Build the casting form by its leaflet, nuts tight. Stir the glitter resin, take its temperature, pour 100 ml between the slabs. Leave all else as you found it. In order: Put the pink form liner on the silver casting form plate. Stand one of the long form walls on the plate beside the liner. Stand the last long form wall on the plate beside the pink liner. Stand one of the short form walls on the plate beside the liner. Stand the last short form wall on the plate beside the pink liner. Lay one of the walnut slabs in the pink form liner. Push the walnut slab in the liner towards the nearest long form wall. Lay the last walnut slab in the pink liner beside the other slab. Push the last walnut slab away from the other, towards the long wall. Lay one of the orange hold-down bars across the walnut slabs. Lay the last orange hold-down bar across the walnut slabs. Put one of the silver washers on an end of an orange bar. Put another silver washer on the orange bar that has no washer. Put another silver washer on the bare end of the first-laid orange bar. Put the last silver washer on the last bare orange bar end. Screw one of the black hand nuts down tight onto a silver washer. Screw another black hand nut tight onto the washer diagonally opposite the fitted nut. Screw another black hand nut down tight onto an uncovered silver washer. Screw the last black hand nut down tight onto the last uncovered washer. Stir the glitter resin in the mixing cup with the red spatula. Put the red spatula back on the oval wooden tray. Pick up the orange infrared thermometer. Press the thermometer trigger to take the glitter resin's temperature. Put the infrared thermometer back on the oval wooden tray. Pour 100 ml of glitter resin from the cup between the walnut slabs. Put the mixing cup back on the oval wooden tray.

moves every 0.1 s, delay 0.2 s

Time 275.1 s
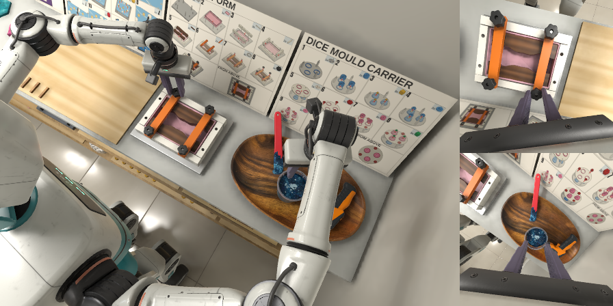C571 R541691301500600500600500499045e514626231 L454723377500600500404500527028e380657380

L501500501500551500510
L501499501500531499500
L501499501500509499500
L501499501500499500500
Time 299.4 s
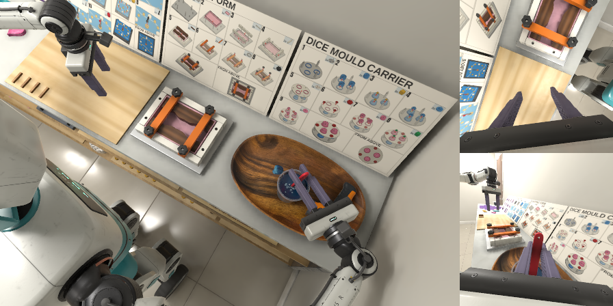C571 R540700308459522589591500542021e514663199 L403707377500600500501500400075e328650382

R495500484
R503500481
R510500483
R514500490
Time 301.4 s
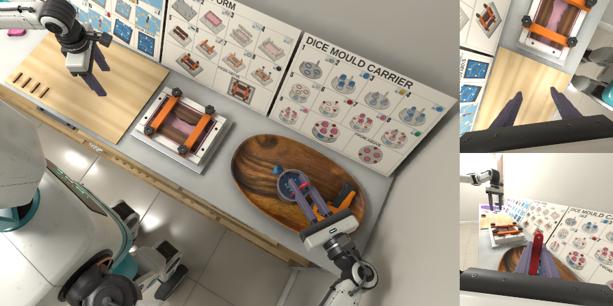C571 R540699301459522589591500542021e512663195 L403707377500600500501500400075e328650382

R490501516
R489500511
R494500505
hold
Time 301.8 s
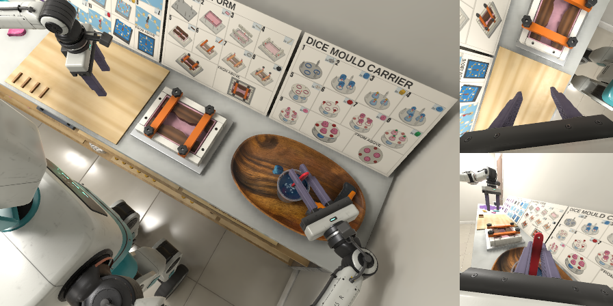C571 R540700308459522589591500542021e514663199 L403707377500600500501500400075e328649382

R500500500
hold
hold
R494500497
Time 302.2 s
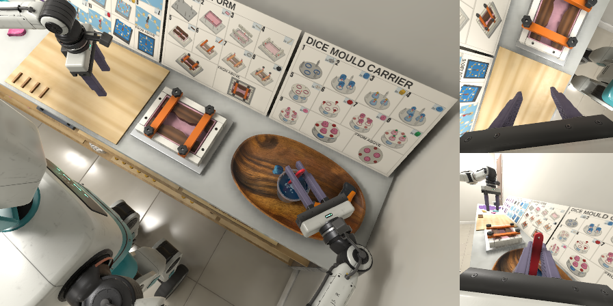C571 R538700309459522589591500541020e514663199 L403707377500600500501500400075e328649382

R489500493
R493500487
R499499483
R507500482
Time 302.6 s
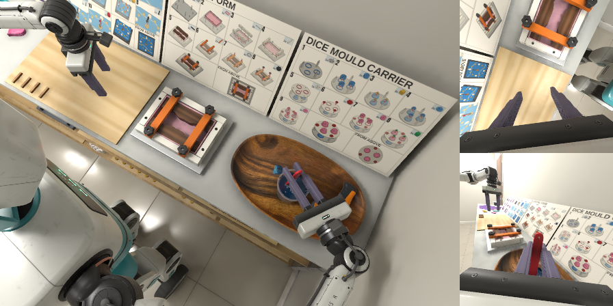C571 R536700308460522589591500541020e513663196 L403707377500600500501500400075e328649382

R512500486
R514500495
R513500504
R508500512
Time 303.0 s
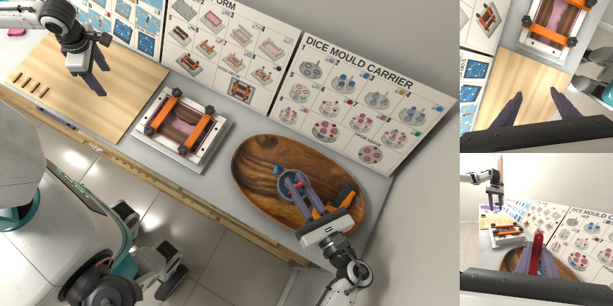C571 R538699300460522589591500541021e511663193 L403707377500600500501500400075e328649382

R501500518
R493500518
R487500514
R486500505
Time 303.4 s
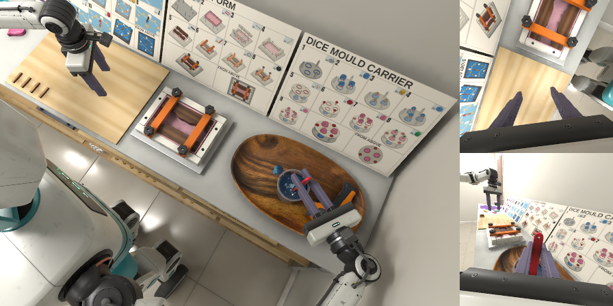C571 R542699305459522589591500542021e514663199 L403707377500600500501500400075e328649382

R487500496
R493500488
R499500482
R506500482
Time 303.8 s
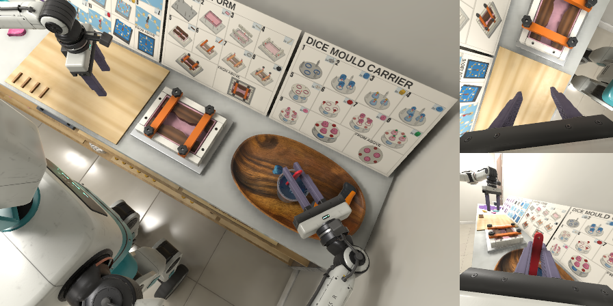C571 R536700308460522589591500541021e513663196 L403707377500600500501500400075e328649382

R512500486
R515500495
R513500504
R507500512
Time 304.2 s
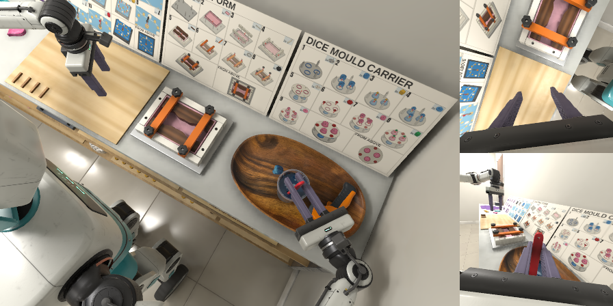C571 R538699301460522589591500541021e511663193 L403706377500600500501500400075e328649382

R501500518
R494500518
R488499514
R486499505
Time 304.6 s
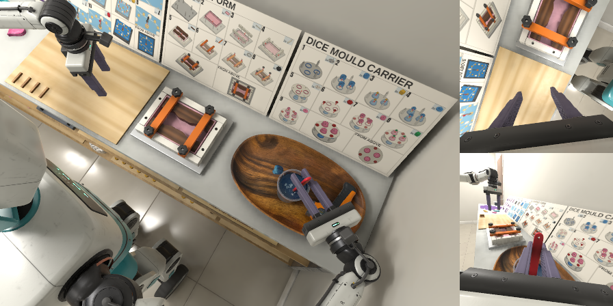C571 R541700305459522589591500542021e514664198 L403707377500600500501500400075e328649382

R487500496
R492500488
R499500482
R507500482
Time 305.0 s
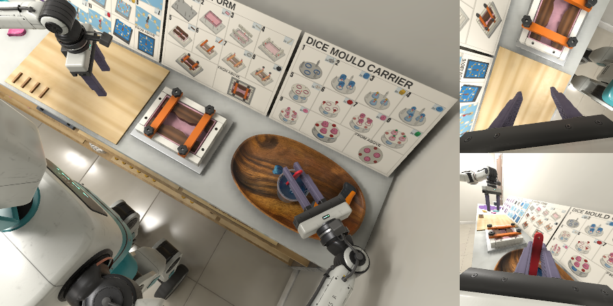C571 R536699308460522589591500541021e513663196 L403707377500600500501500400075e328649382

R512500486
R514500495
R513500504e507499512
R508500512e508497514
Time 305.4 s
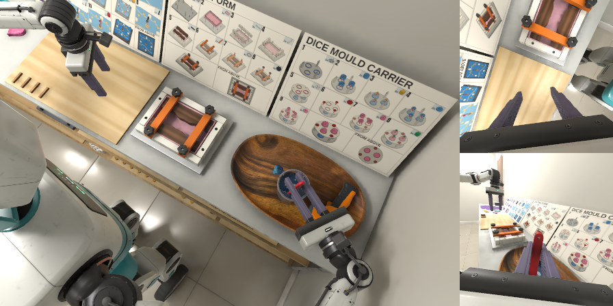C571 R538699301460522589591500541021e511663193 L403707377500600500501500400075e328649382

R501500518e506500513
R493500518e503502506
R487500514
R486500505
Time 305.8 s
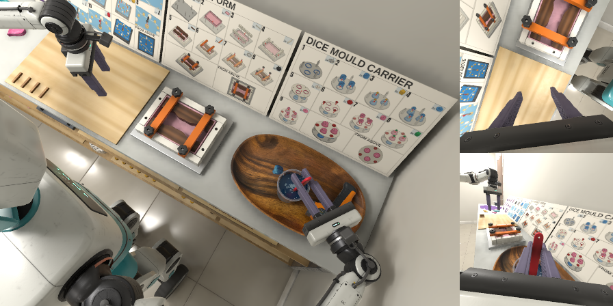C571 R542699305459522589591500542021e514663199 L403707377500600500501500400075e328649382

R487500496
R493500487
R499500482
R506500482
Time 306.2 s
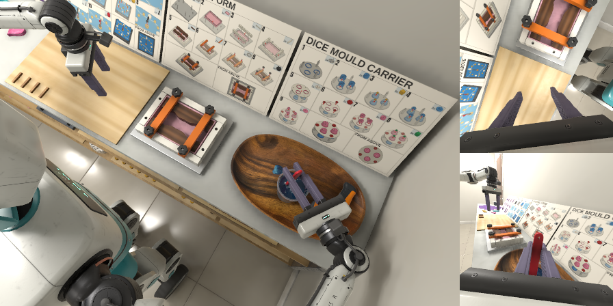C571 R536700308460522589591500541021e513663196 L403707377500600500501500400075e328649382

R513500486
R515500495
R513500504
R507499513
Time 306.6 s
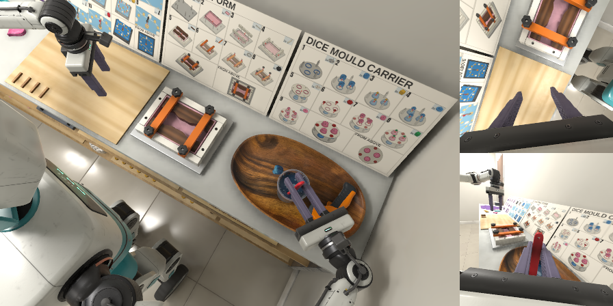C571 R538700300460522589591500541021e511663193 L403707377500600500501500400075e328649382

R501499518
R494500518
R487500514
R485500505
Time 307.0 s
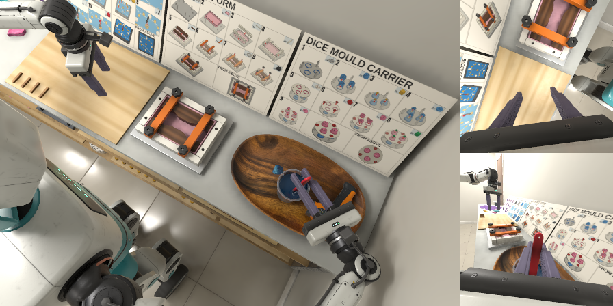C571 R542699305459522589591500542021e514663199 L403707377500600500501500400075e328649382

R487500496
R493500488
R499500482
R507500482
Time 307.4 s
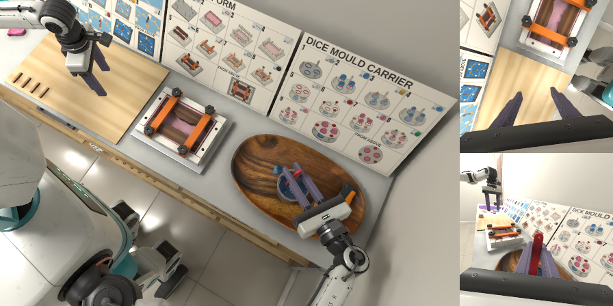C571 R536699308460522589591500541021e513663196 L403707377500600500501500400075e328649382

R513500485
R514500495
R513500504
R507500513
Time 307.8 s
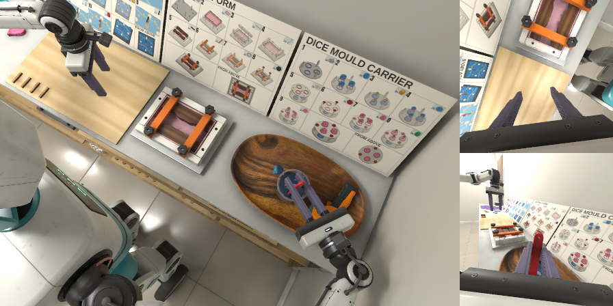C571 R538699300460522589591500541021e511663193 L403707377500600500501500400075e328649382

R501500518e506497511
R494500518
R488499514
R485500505
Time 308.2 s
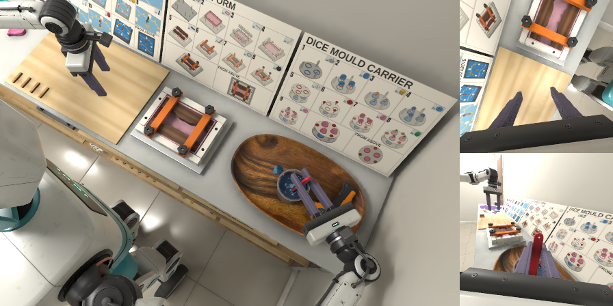C571 R541700305459522589591500542021e514663199 L403707377500600500501500400075e328649382

R487500496
R493500487
R499500482
R506500482
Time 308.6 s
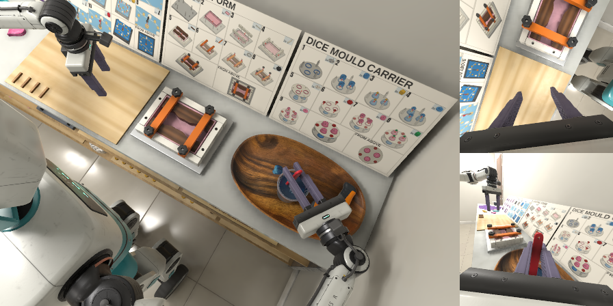C571 R536699308460522589591500541021e513662196 L403707377500600500501500400075e328649382

R512500486
R515500495
R513500504
R507500513
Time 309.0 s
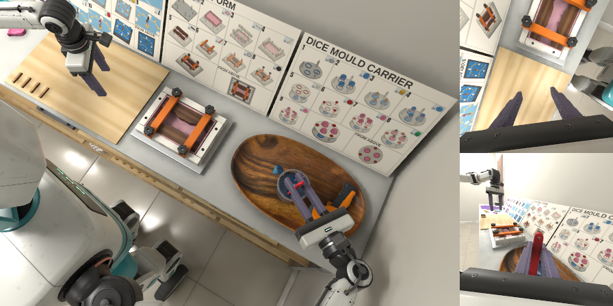C571 R538699300460522589591500541021e511662193 L403706377500600500501500400075e328649382

R502500517
R500500512
hold
hold
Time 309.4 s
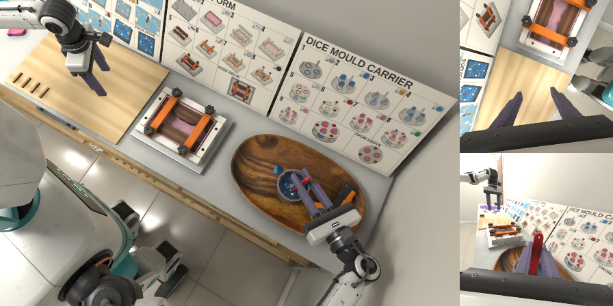C571 R542700305459522589591500542021e514663199 L403707377500600500501500400075e328649382

hold
hold
R494500506
R488500510
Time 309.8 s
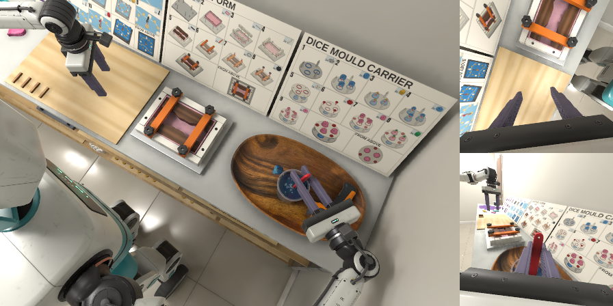C571 R542700306459522589591500542020e514663199 L403707377500600500501500400075e328649382

R485499506
R487499497
R493500487
R499500482
